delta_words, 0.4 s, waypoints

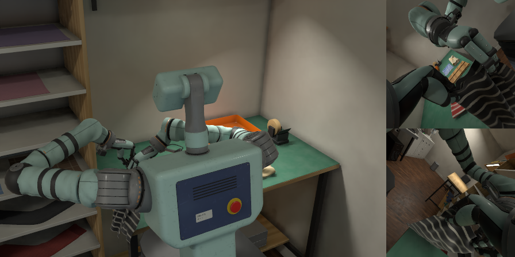R -168 818 1276, -20 97 -11, -86 -23 -46, 0, tips 12 42 103, 17 52 106, 4 53 104. L -207 810 1357, 17 98 9, -86 19 -47, 0, tips 13 -26 104, 17 -38 104, 3 -37 104. Base. Camera 1013, 1 44 90, 100 -2 0

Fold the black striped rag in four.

R right 35 down 27 away 19 ccw 1 tipright 1t502512494i500488496m500499499 L right 37 down 28 away 19 tipnear 3 tipleft 6t501484495i499510495m501504497 B500500500
